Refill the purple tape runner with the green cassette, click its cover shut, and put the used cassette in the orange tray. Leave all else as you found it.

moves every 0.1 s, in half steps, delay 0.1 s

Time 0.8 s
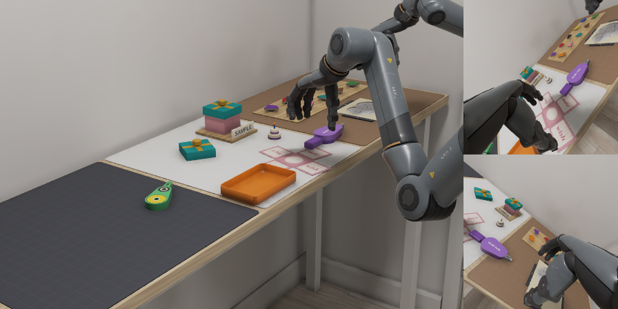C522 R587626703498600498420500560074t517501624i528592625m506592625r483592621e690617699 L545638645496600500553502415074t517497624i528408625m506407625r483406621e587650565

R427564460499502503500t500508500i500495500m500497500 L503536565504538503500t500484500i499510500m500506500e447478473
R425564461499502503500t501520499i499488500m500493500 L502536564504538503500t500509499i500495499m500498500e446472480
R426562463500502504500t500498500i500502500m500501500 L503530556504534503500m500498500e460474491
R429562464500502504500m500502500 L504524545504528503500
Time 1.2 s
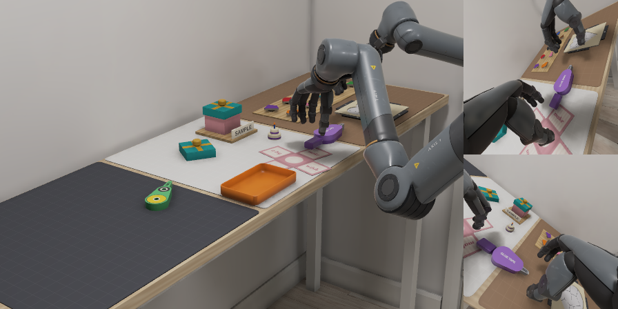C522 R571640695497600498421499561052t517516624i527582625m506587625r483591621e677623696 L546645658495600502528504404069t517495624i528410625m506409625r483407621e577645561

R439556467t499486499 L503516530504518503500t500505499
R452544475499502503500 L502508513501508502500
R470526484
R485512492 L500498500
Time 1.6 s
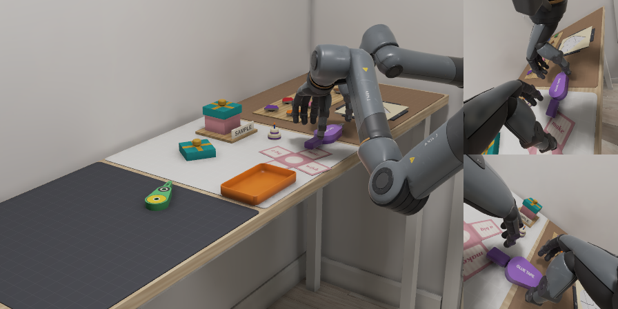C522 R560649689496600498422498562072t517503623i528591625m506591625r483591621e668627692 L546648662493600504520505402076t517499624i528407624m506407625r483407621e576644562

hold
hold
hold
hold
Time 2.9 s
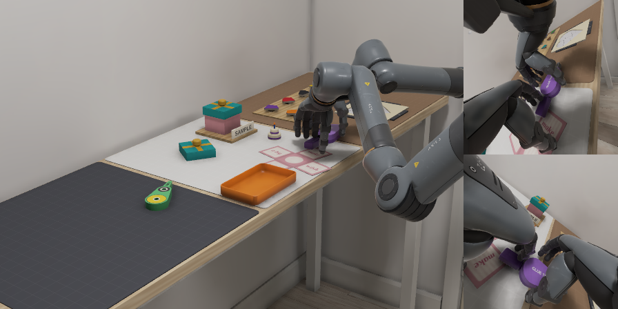C522 R557657685495600498422498563069t517504623i528590625m506590625r484590621e666631689 L548658664493600505520507402076t517499623i528407624m506407625r483407621e579647560

Rt500506500i500497500m500495500r500495500 L500532500
R497508504t500505500i500497500m500495500r500495500 Li500501501
Ri500497500m500495500r500495500 Li500502501
Rt500504500i500496500m500499500r500495500
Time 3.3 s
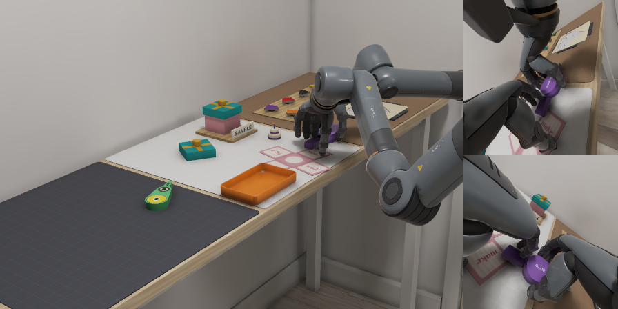C522 R557659684495600498422497563057t517511623i527586625m506584625r484584621e666631689 L548659664493599508520510403076t517499623i528406624m506407625r483407621e580648559

Rt500504500i500496500r500495500 L501528502
Rt500504500i500501500m500501500r500495500 Li500502501
Rt500504500r500499500
L500528500
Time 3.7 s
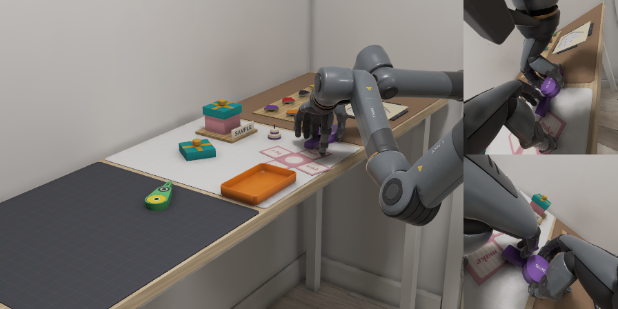C522 R557659685495600498422497563053t517516623i527586625m506584625r484581621e666631689 L548658664493599509520510403076t517499623i528407625m506407625r483407621e580648559

Rt500507500i500496500m500497500r500499500
Rt502524495i499485499m500492499r500496499
Rt504540486i498475496m500486497r500494499
Rt505544483i498474495m500485497r501492499
Rt506544482i498472494m500483496
Rt506544482
hold
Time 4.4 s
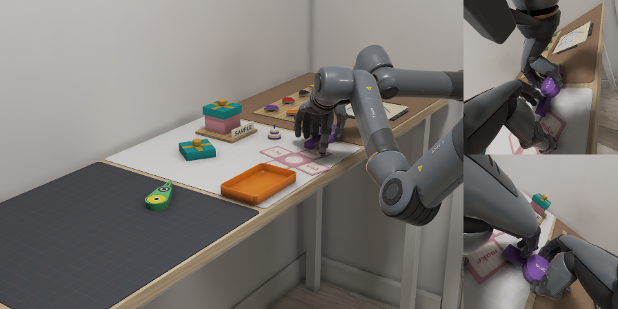C522 R557659685495600498422498563047t516519623i527583625m506582624r484580621e666631689 L548658664493599509520510403076t517499623i528407625m506407625r483407621e580648559

Li500502501
R496504506
R495504507
R495506507
Li500503500
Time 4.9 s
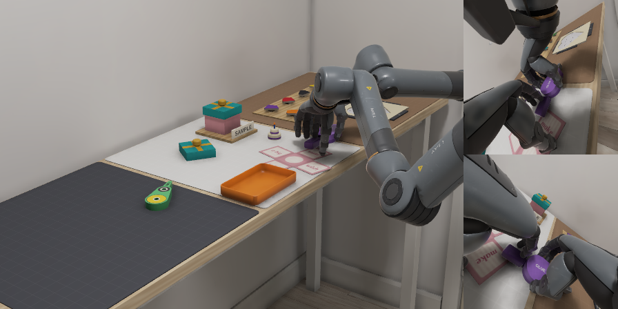C522 R557659685495600498422498563047t516519623i527583625m506582624r485579621e666631689 L548658664493599509520510403076t517499623i528406625m506407625r483407621e580648559

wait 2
R496500506 L499532503i500504500
R496494506 L499536503
R496486506 L500536500
R496480506 Li500504501
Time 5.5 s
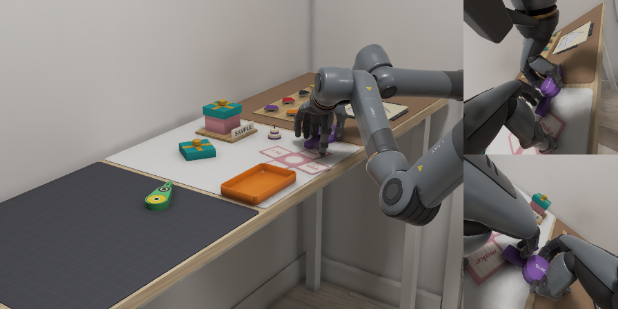C522 R557658685495600498422498563047t516519623i527583625m506581624r485579621e666631689 L548659665493599509520511403076t517499623i528407624m506407625r483407621e580648559

R497486504
R497484504t507545481m500485497r500493499
R495480504 Li499506502
R495478504
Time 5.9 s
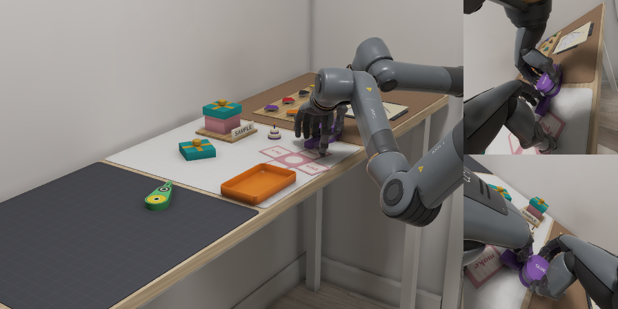C522 R557653685495600498422497563047t516519623i527583625m506582624r485579621e665629690 L548659664493599510520511403077t517499623i528406624m506407625r483407621e580648559

R497488504
R497498504
Li499506501
hold
Li499507501
hold
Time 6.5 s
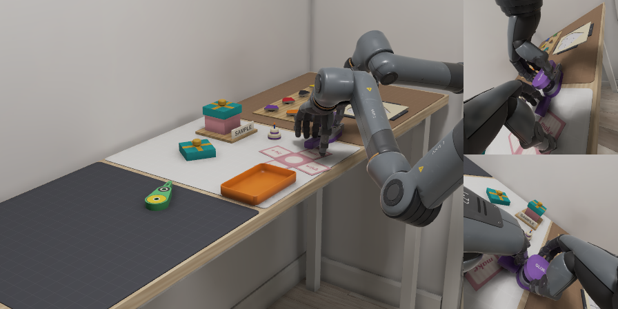C522 R557650685495600498422497563047t517519623i527583625m506582624r485579621e664629690 L548659664492599510520511403076t517499623i528406625m506407625r483407621e580648559

hold
R495506504
hold
Li499507501
Li499508501
hold
R486506513
R470510530
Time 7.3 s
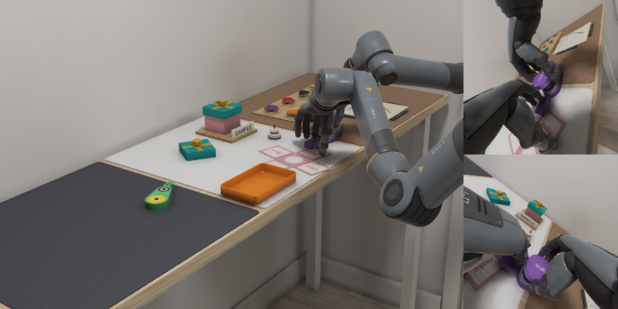C522 R556651685495600498422497563047t517519623i527583625m506582624r485579621e664629690 L548659664492599510520511403076t517499623i528407625m506407625r483407621e580648559

R454516547499498498500
R440520559
R438524559502498499500
R447530551502498499500
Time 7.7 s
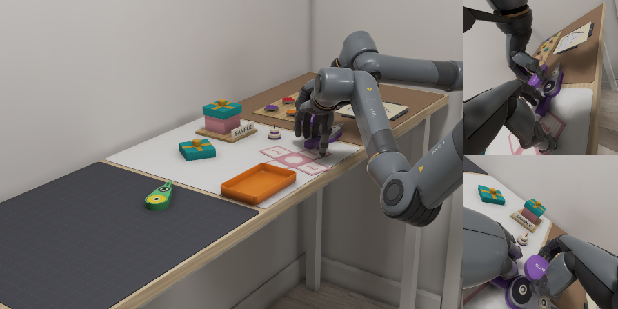C522 R546653695496600498422498562047t517519623i527583625m506582624r485579621e655625688 L548659664492599510520511403076t517499623i528407625m506407625r483407621e580648559

R466534535 Li499508500
R484534517e495500498
R495528507t502524494i499486499m500492499r500496500
R498520505t499500500i500499500m500499500r500499500 Li499509501
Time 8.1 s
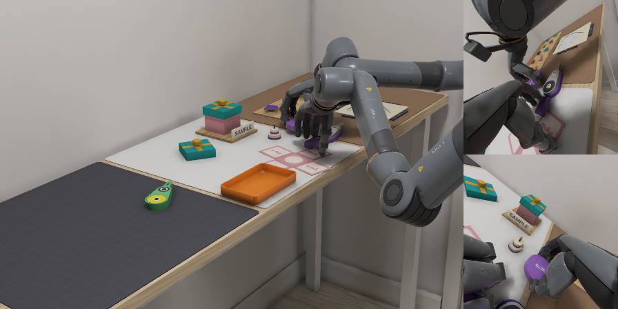C522 R541659700496600498421498562047t517519623i527583625m506582624r485579621e652625687 L548659665492599510520511403076t517499623i528407624m506407625r483407621e580648559

R497516504t500499500i500501500m500501500r500501500
Rt500499500i500502500m500502500r500502500 Li499509502
Rt501500500i500503500m500503500r500503500
Rt500499500i500503500m500503500r500503500
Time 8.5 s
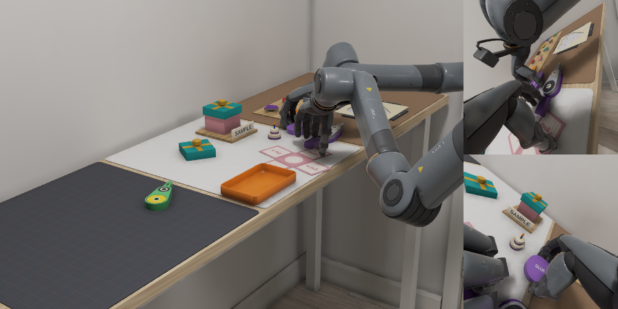C522 R541661700496600498421498562052t517515624i527585625m506583624r484580621e653625687 L548659664492599510520511403076t517499623i528407624m506407625r483407621e580648559

Rt500490499i501508500m500510500r499508500
Rt500487500i501509500m500514500r499509500
Rt500490500i501506500m500514500r499506500
Ri500501500m500510499 Li499510501
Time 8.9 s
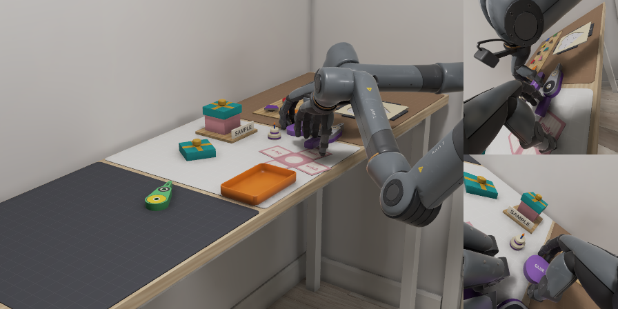C522 R541661700496600499421498562071t517506623i528593625m506594625r484588621e653625687 L548659664492599510520511403076t517499623i528407625m506407625r483407621e580648559

R497502504i500497500
R497494504i500495500m500499500
R495484504t500501500m500494501
R495478504m500492501
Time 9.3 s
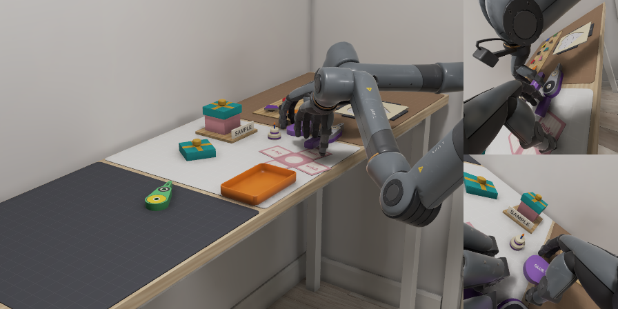C522 R541659700496600498421498562075t517504623i528591625m506599624r484589621e653625687 L548659665492599510520511403076t517499623i528407625m506407625r483407621e580648559

R511472499t500505500i500496500m500495500r500495500
R539470488t500505500i500495500m500492500
R562474481498502501500t500505500i500495500m500489500
R577484476t500501500i500499500m500499500r500498500
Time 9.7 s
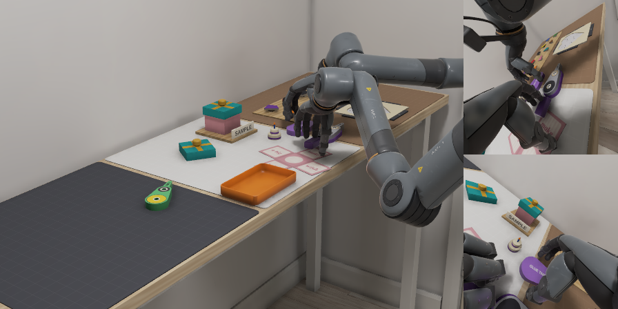C522 R546652698495600499421497562064t517508624i527586625m506590624r484585621e659625690 L548659665493599510520511403076t517499623i528407625m506407625r483407621e580648559

R574490477t500513500i499493500m500498500r500498500e568510516
R558494483497502499500t500502500i500498500m500498500e553504512
R537498489t500510500i500494500m500495500
R515502495t500496500i500501500m500496500
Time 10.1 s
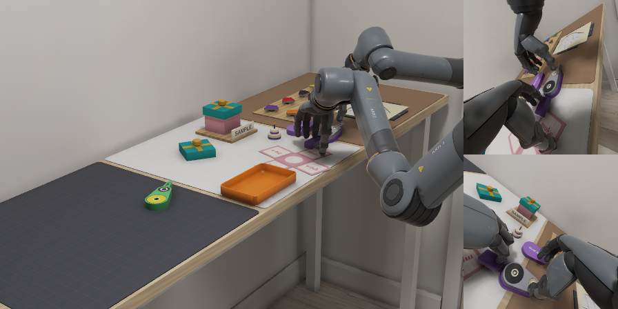C522 R561649693494600498422497563052t517515624i527581625m506586625r484583621e671627693 L548659665492599510520511403076t517499623i528407625m506407625r483407621e580648559

R503504501
hold
hold
hold
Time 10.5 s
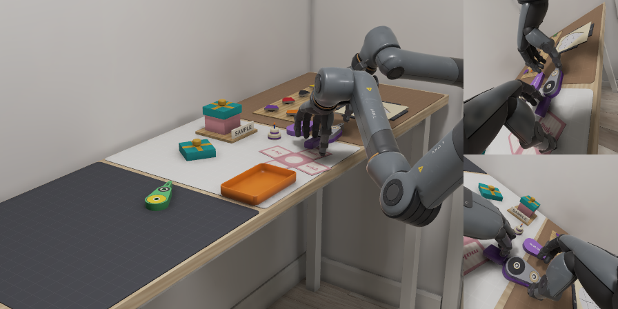C522 R563650692495600497422498563054t517512624i527582625m506583625r484583621e671627693 L548659665493599510520511403076t517499623i528407625m506407625r483407621e580648559

R490512498 L500536500
R484520490500498500500 L498536501
R480524487
R481526489
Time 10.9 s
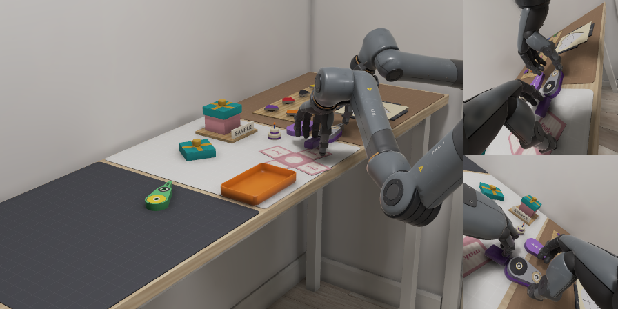C522 R561652691495600498422498562054t517512624i527582625m506583625r484583621e670628692 L548659665492599510520511403076t517499623i528408625m506407625r483407621e580648559

R489532496
R495536503t500503500i500497500m500497500r500497500
R497530504t500505500i500495500m500495500r500495500
R497522504m500495500
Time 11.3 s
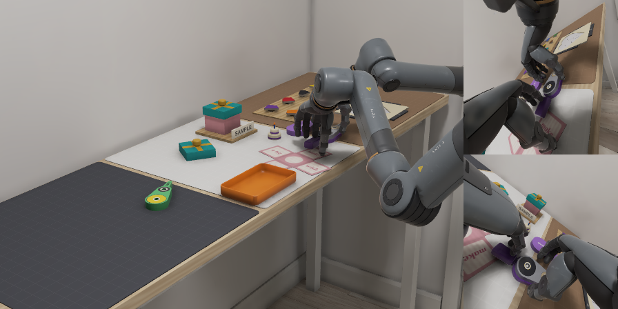C522 R559658689495600498422497562052t517513624i527581625m506582625r484582621e670631690 L548659665492599510520511403075t517499623i528408625m506407625r483407621e580648559

R497514504t500504500i500495500m500495500r500495500 L499536498i499508501
Rt500504500i500495500m500495500r500495500
Rt500504500i500498500m500495500r500495500
R497506504t500504500i500501500m500495500r500495500
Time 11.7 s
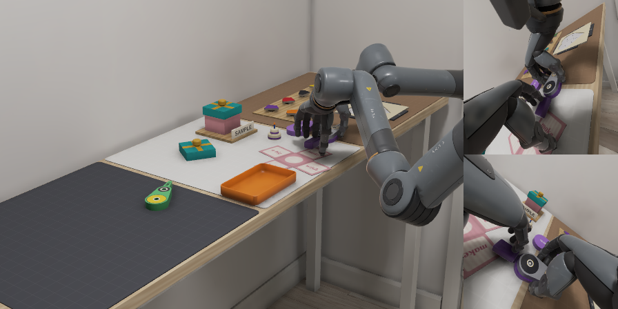C522 R559659689495600498422497562042t517517624i526576625m506575625r485576621e670631690 L548659665493599510520511403075t517499623i528408625m506407625r483407621e580648559

Rt500500499i500499500m500499500r500495500
Rt500506499i500495499m500498499 Li499507501
hold
Ri500494499r500498500
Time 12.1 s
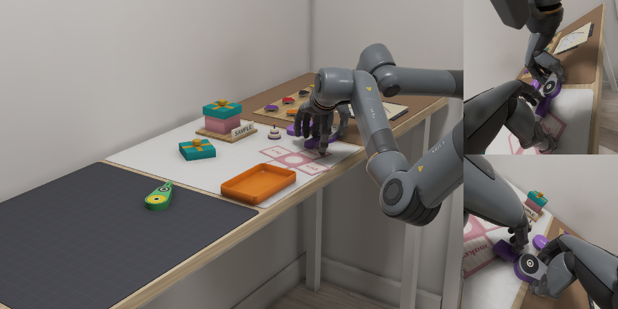C522 R559659689495600498422497562039t517519623i526576625m506574624r485570621e670631690 L548659665493599510520511403076t517499623i528408625m506407625r483407621e580648559

hold
Rm500498500r500498499
hold
Li499507501
hold
R496504502 Li499506501
hold
Rt501506499m500497499r500499500
R497502504
Rt501508499i499493499
R496500502t501508499i499492499m500497500
Rt501509499m500496500r500498499
R496498502t501510499i499491499m500495499
R496496502t501511498i499490498 Li499505500
R495494503t501512497i499489498m500494498
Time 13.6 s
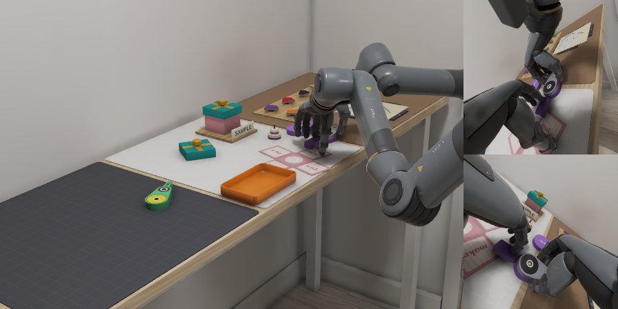C522 R560659689495600497422498562036t517522623i526575625m506573625r485570621e670631690 L548659665493599510520511403075t517499623i528408625m506407625r483407621e580648559

R495490503t502513497i499488498
R496486502t502515497m500494498
R497484504
R497484504t502517497i499487498m500494499 Li500504502
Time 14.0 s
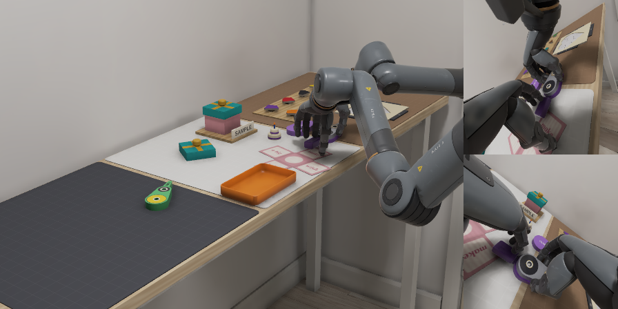C522 R559657689495600498422498562035t517522623i526574625m506572624r485569620e669630690 L548659665493599510520511403075t517499623i528408624m506407625r483407621e580648559

R497480504t502519496m500493499r500498500
R496478502t502520495i499485497
R497484504t503522494m500493498
R498490505
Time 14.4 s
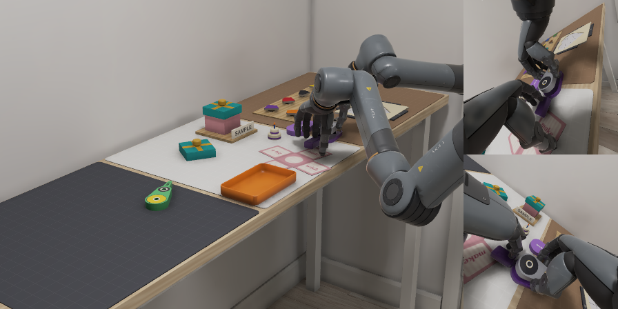C522 R559653689494600498422497562035t517521624i526574625m506571625r485569621e668629691 L548659665493599510520511403076t517499623i528407625m506407625r483407621e580648559

R496488506t503524494i499484496m500493498r500497500
R495486504
Rt503526493i499483496m500492498
hold
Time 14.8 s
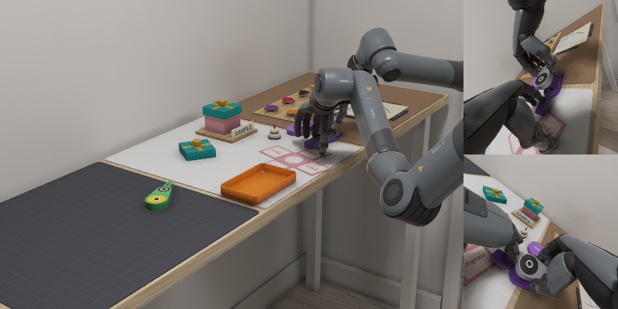C522 R559649689495600498422497562034t517522624i526573625m506571625r486568621e668628691 L548659665493599510520511403076t517499623i528407625m506407625r483407621e580648559

Rt503528491i499482495m500492497r500496499 Li500505500
hold
Rt504530491i499481495m500491497
hold
R506502513e512492507 L498532501
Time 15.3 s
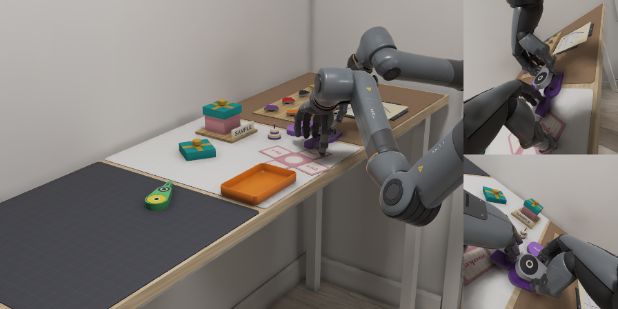C522 R559649689495600498422497562034t517521624i526573625m506571624r486568621e668628691 L548659665493599510520511403076t517499623i528407624m506407625r483407621e580648559

R523500529t503528492i499483496m500492498 L498528501
R541498547t503526493i499484496m500493498 L499522503488500497500
R555496558t503525493i499485496 L499516503
R565494564t503524494m500494498r500498500 L499510503
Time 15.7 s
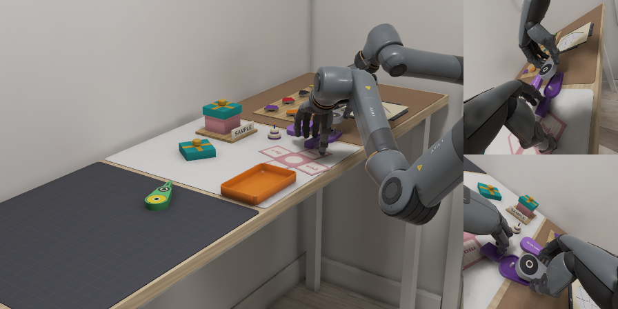C522 R568648697495600498422497562034t517521624i526573625m506571625r486567621e677626694 L548658665494599508520510403075t517499623i528408625m506407625r483407621e580647560

R568494567t503523494i499486497 L500500500
R569494569 L500488500
R570492566r500497499 L500474500
R570490561t502522494e572468505 L483466488497496499500t500494500i500504500m500505500r500505500
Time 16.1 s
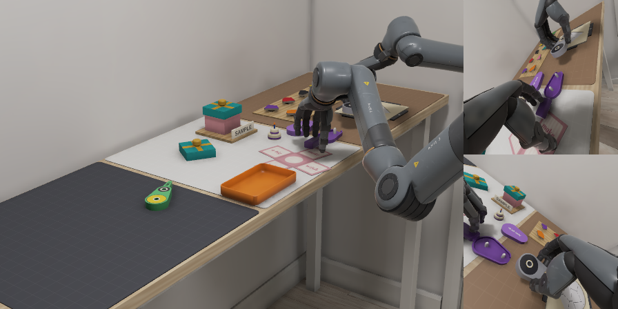C522 R583647712495600497422498562034t517521624i526573625m506571625r486568621e694622696 L548656665494600505520506402074t517499623i527412625m506407625r483407621e578646562

R568490560 L456468466499486498500
R560492555 L432480447499478498500m500505500r500505500
R546494544501500497500 L416492437501472497500t500495500i500503500m500505500r500505500
R529496528 L409498433501470497500t500498500i500500499m500501500r500505500
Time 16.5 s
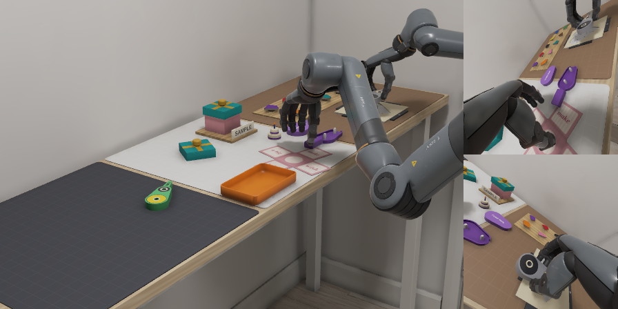C522 R596645724495600497422498562034t517521624i526573625m506571624r486567621e706616696 L535651655495600504534506406063t517493623i527415625m506413625r484412621e575645558

R513500514 L408500431501470497500t500491500i500504500m500502500
L411502432501470497500t500498500i500500499
L411500432501470497500t500491500i500505500m500504500
L408500431501470497500t500502500i500499500m500502500
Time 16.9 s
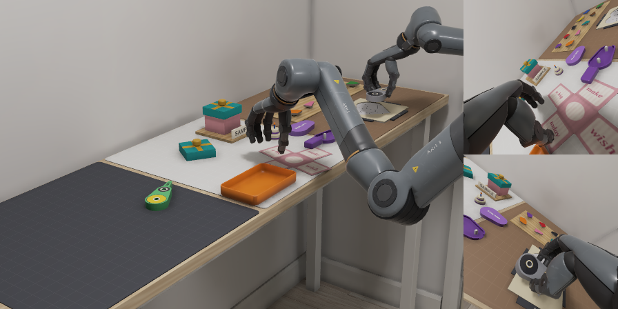C522 R597645725495600497422498562034t517521624i526573625m506571624r486567621e707616696 L515651640496600504555505417055t517488624i527417624m506415625r484416621e573644551

L409500433501470497500
L410500430501470497500i500498500
L410498430501470497500
L409498433501470497500
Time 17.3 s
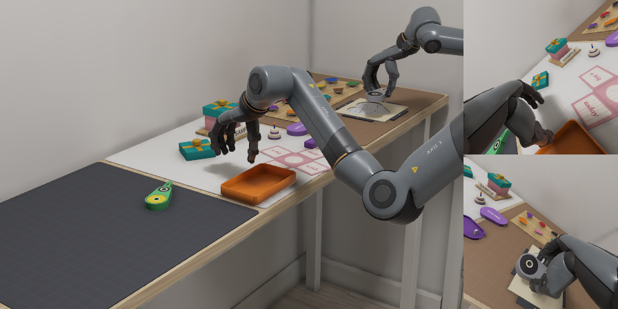C522 R597645725496600497422498562034t517521624i526573625m506571624r486567621e707616696 L496650625498600504572504431057t517490624i527417625m506416625r484416621e569641548

L409500433500470500500
L411500432500470500500
L411498432501470497500
L411498432501470497500
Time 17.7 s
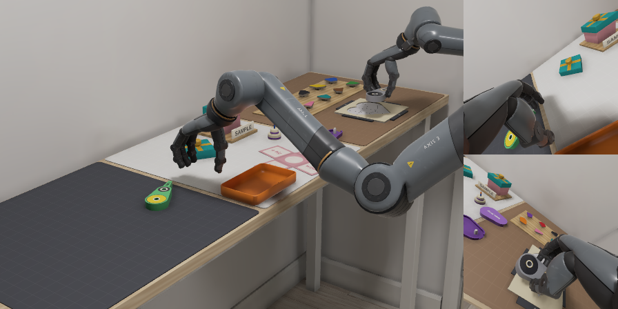C522 R597645725495600497422498562034t517521624i526573625m506571624r486567621e707616696 L476650611499600505586503449057t517490624i527417625m506416625r484416621e564636547

L412500434502470499500
L422500440502474499500
L435498449500478500500
L458498469500486500500
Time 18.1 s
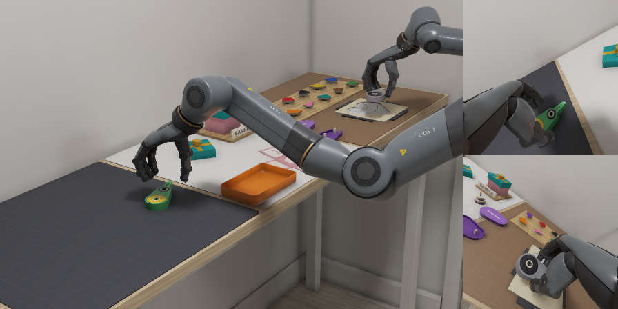C522 R597645725496600497422498562034t517521624i526573625m506571624r486567621e707616696 L459650598500600506594502466057t517490624i527417625m506416625r484416621e558628548

L482500486
L496500497498498501500
hold
hold
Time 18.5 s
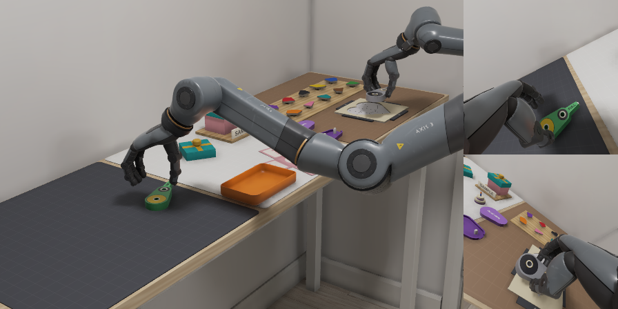C522 R597645725496600497422498562034t517521624i526573625m506571624r486567621e707616696 L457650596500600505595502469057t517490624i527417625m506416625r484416621e557627548

hold
Rt501522495i499486497r500498500
R502498499
R503496496
R503496496 L500500500
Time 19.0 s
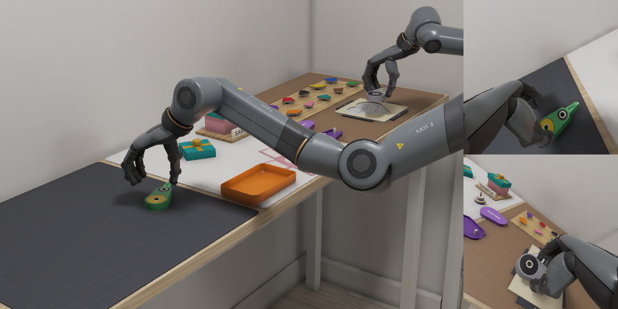C522 R598644725496600497422498562034t517521624i526573625m506571624r486568621e707615696 L457650596500600505595502469057t517490624i527417625m506416625r484416621e557627548

hold
hold
R502500499 L504510507
L508518516
L509524518
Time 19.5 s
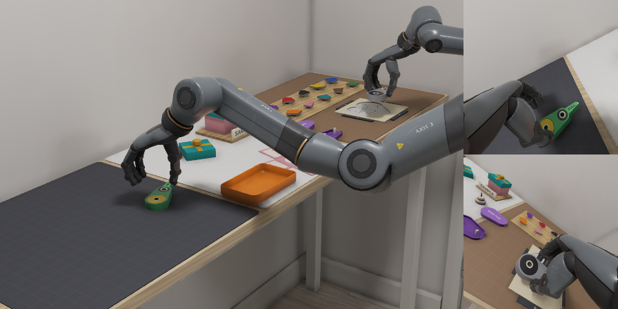C522 R598644725496600497422498562034t517521624i526573625m506571624r486568621e708615696 L457651597500600505595502469057t517490624i527417625m506416625r484416621e558628549

L507526514
L504530509
L502532504t500497500i500503500m500503500r500503500
L500526500t500495500i499505500m500505500r500505500
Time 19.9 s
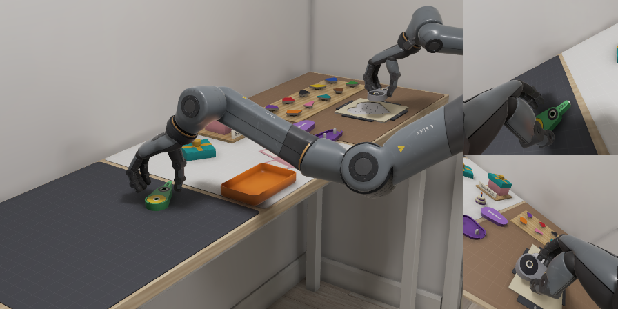C522 R598644725496600497422498562034t517521624i526573625m506571624r486568621e708615696 L459657600500600505595502469057t517490624i527417625m506416625r484416621e560630550

L500516500t500495500m500505500
L500508500t500495500i500505500m500505500r500505500
Lt500496500i500505500m500505500r500505500
Lt500496500i500505500m500505500r500505500
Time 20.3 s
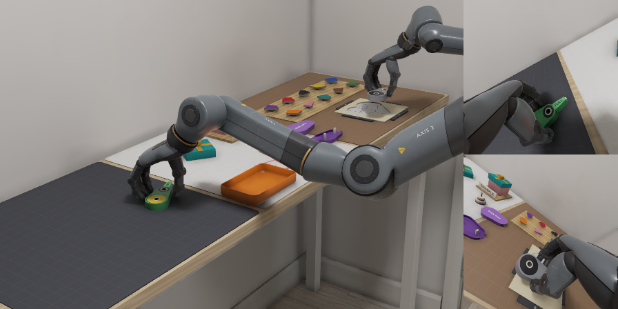C522 R598644725496600497422498562034t517521624i526573625m506571624r486568621e708615696 L459661600500600505595502469046t517484624i526422625m506422625r485422621e560630550

Lt500496500i500505500m500505500r500505500
Lt500496500i500505500m500505500r500505500
Lt500496500i500504500m500505500r500505500
Lt500501500i500504500m500505500r500505500
